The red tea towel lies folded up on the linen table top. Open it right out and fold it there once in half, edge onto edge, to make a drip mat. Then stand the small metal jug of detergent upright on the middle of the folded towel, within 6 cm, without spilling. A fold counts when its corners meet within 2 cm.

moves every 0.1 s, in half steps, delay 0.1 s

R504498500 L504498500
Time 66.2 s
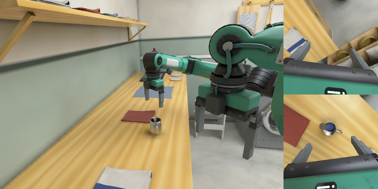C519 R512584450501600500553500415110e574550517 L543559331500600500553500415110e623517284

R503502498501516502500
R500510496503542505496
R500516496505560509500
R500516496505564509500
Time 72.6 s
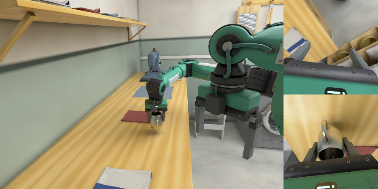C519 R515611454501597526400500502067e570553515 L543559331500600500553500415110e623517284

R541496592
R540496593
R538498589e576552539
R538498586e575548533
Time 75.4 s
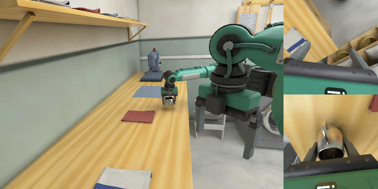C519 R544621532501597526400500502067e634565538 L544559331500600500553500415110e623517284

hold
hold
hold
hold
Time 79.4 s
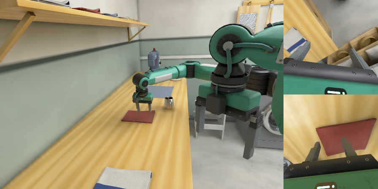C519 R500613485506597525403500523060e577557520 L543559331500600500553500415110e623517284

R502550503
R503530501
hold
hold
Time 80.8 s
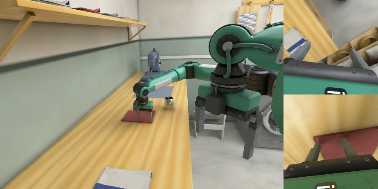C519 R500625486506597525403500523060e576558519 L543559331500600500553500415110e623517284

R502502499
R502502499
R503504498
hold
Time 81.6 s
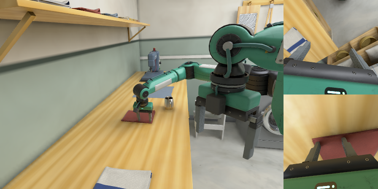C519 R500627486506597525403500523060e576558519 L543559331500600500553500415110e623517284

hold
hold
hold
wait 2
R497498502499500498500
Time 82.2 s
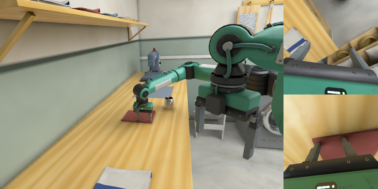C519 R500627486506597525403500523060e576558519 L543559331500600500553500415110e623517284

R490498503499500498490
R486498504500500500490
R486498504500500500490
R486498504500500500490
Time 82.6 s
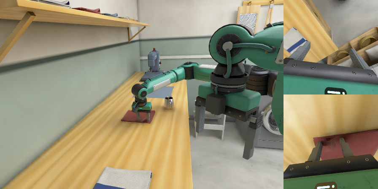C519 R497627486507597525403501523050e574558518 L543559331500600500553500415110e623517284

R488498503500500500490
R494498501500500500490
R498498501500500500490
R500498500501500502490
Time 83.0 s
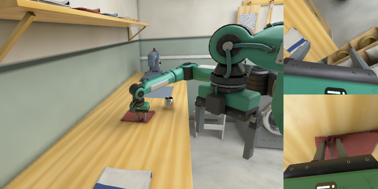C519 R495627487507597525403501523030e572559517 L543559331500600500553500415110e623517284

R502498499501500502495
hold
hold
R503492501
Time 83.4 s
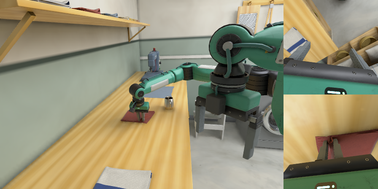C519 R494627487507597525403501523016e572559517 L543559331500600500553500415110e623517284

R503486501
R502482499
R503482498
R503482498
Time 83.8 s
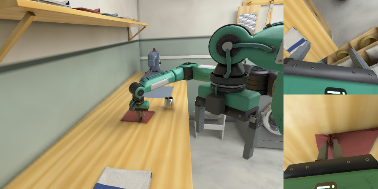C519 R494624487507597525403501523015e573558517 L543559331500600500553500415110e623517284

R503482501
hold
R502494499
hold
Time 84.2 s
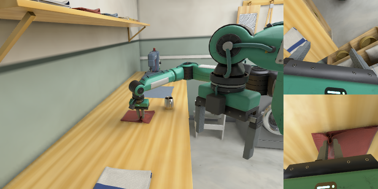C519 R494622487507597525403501523015e573558517 L543559331500600500553500415110e623517284

hold
hold
R504496500500500500495
R504494500500500500492
hold
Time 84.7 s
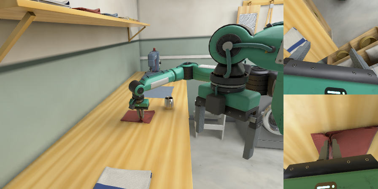C519 R494622487507597525403501523005e573558517 L543559331500600500553500415110e623517284

R502494499500500500495
R502494499
R502490499
R504472500
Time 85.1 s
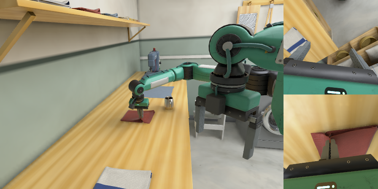C519 R494621487507597525403501523002e573558517 L543559331500600500553500415110e623517284

R504454500
R503444501
R502446499
R502466499
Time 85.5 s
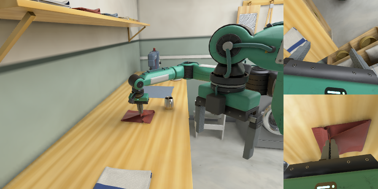C519 R494612487507597525403501523002e573557517 L543559331500600500553500415110e623517284

R503486498
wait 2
R503498501
R503490498501498502500 L503498501501502502495
R506458487505486504500 L503500510502510511500
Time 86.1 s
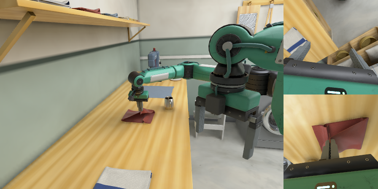C519 R494610487507597525403501523002e573557517 L543559331500600500553500415110e623517284

R509422476510472506500 L505502520503518521489
R510402469511466507500 L512500528503522526500
R512400468511466507500 L516500532502524527484
R510402469513466506500 L515502535502524527500
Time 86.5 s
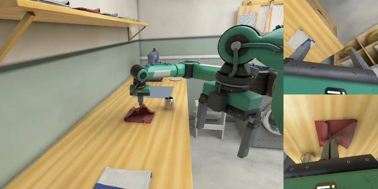C519 R495596483498595530400496506002e573556517 L544560335488599502543507410100e626517279

R509408472512466505500 L515502535503524526494
R508428477507474505500 L513502527504518519500
R506450483505482504500e494484494 L512500516503512512500e504506491
R505464485504486502500e495476496 L508498514502508511500e506498494
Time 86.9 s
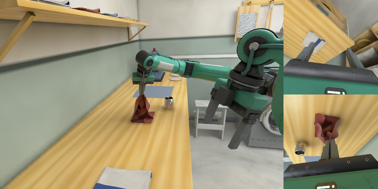C519 R497578477487592536402492483002e571555516 L546561342471596506526514405088e629518274

R505462488504488502500e499472494 L507498512502508511500
R506462487505488504500e500474496 L509500511501508509500
R508458482505484504500e497476495 L512500514502510511495
R509448476506480503500e495468491 L513500518502514515500
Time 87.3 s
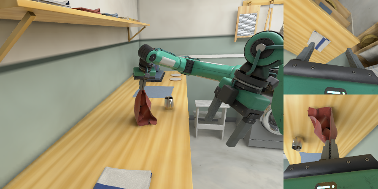C519 R497571474481591537404491473002e571550515 L547561344465593509519517403088e631518272

R511442471507478505500e494462490 L513500523503516517500
R513432462508476507500e497456490 L515502526502518520495
R517424449508472507500e493448483 L517502529501520522500
R521418437510468506500e489442476 L519502533503522526494
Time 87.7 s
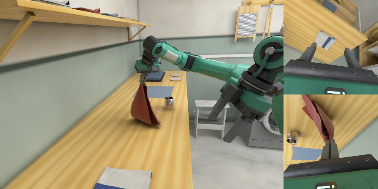C519 R499559468472588538410490458002e571543514 L550562349455588515506519402078e633519269

R524420429510468506500e488438472 L518502536503524526500
R524424422508470507500e488436468 L518502536503524526495
R525428419508472507500 L518502536503524526500
R527430415508470507500 L519502533503524526494
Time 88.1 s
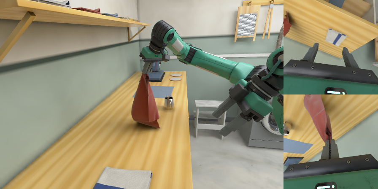C519 R503543454460584536422490438002e569530509 L553562357443578525485520403067e635522265

R529432414510470506500 L520502535503524526500
R527432415510470506500 L520502535503524526495
R527432415508470507500e494438453 L520502535503524526500
R527432415508470507500e497438451 L519502533504524528495
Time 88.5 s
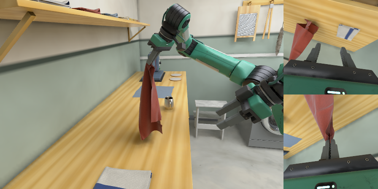C519 R508529436449580532438492422002e566517499 L556563364435566537465517408056e636528262

R529432414508470507500e498440448 L520504535504524528500
R528432412508470507500e499444445 L520504535503524526494
R529430414508470507500e502446443 L520502535503524526500
R529432414510470506500e504448442 L520502535503524526495
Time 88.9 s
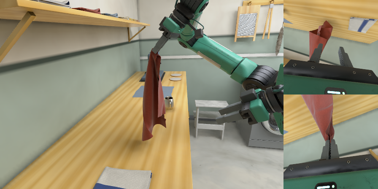C519 R513514417439575525457495410002e566504489 L560564372431552551446510416045e636535259

R529432414509470508500e505450440 L522502534503524526500
R524446433508476507500e504462454 L518502527503518521500
R513472467 L510500513502508511500
hold
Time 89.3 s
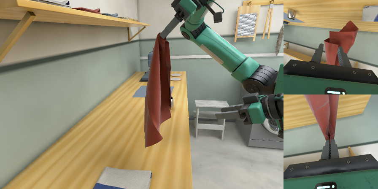C519 R518501400431571517476500403002e567494478 L563565378432538563433501426040e635545258

hold
hold
L503498498
hold
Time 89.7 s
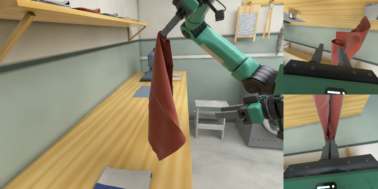C519 R518501400431571516477500403002e567494477 L563565379432538563432500427040e634545258

L505498497
L505496497
R504498500
hold
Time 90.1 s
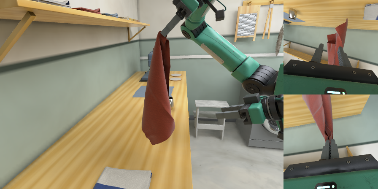C519 R518501399431571516477500403002e567494477 L563565379432538563432500427040e635545258

hold
hold
hold
hold
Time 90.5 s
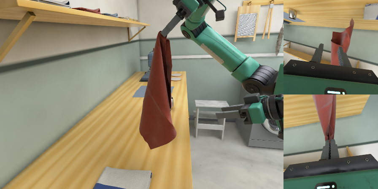C519 R518501399431571516477500403002e567494477 L563565379432538563432500427040e635545258

hold
hold
hold
hold
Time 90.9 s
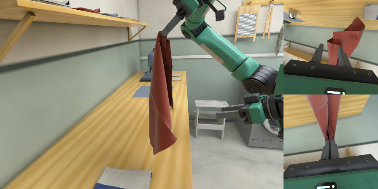C519 R518501399431571516477500403002e567494477 L563565379432538563432500427040e635545258

hold
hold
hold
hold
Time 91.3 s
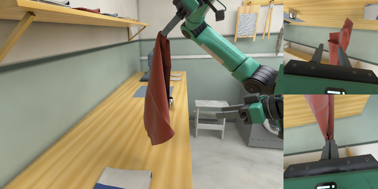C519 R518501399431571516477500403002e567494477 L563565379432538563432500427040e635545258

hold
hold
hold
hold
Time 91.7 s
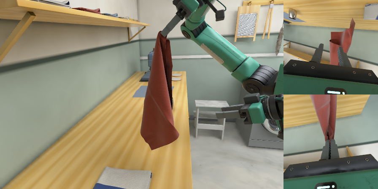C519 R518501399431571516477500403002e567494477 L563565379432538563432500427040e635545258

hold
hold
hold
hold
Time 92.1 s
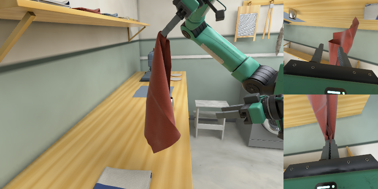C519 R518501399431571516477500403002e567494477 L563565379432538563432500427040e635545258

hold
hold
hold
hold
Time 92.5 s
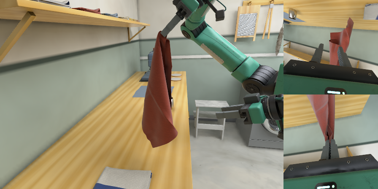C519 R518501399431571516477500403002e567494477 L563565379432538563432500427040e635545258

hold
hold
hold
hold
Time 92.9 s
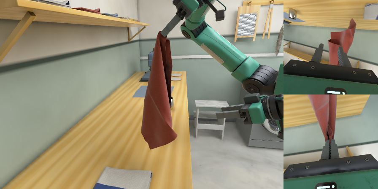C519 R518501399431571516477500403002e567494477 L563565379432538563432500427040e635545258

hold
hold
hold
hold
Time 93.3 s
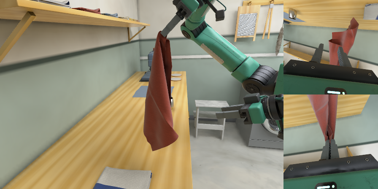C519 R518501399431571516477500403002e567494477 L563565379432538563432500427040e635545258

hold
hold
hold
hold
